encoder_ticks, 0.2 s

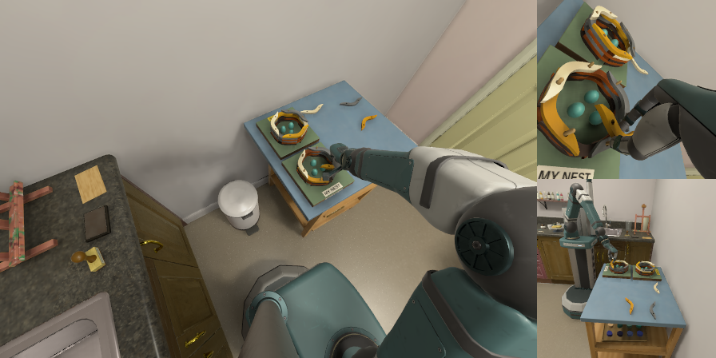R joints -56 26 118 -2 -15, 356 447 111, 15 -6 -99, 38 92 0, 3, tips 15 33 124, 16 59 126, 7 43 71. Torso joints 608. Base. Head 62 63. Camera -30 229 740, 21 40 -89, 88 -47 0
1413,2339,3390,2029,1879,3,15,33,124,16,59,126,7,43,71,608,0,0,2048,2754,2765

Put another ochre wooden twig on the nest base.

1411,2350,3394,2014,1881,0,16,38,123,17,54,125,7,43,71,608,0,0,2048,2754,2765
